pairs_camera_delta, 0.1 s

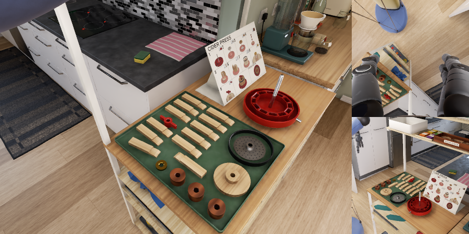R -236 235 306, 1 72 69, -100 4 -3, 152, tips 0 -92 177, 15 90 178, -15 90 178. Base. Camera 736, -1 -72 -69

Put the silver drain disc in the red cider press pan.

position x=+0 y=+0 z=+0 | base forward=+15 left=-57 turn_left=+5.2
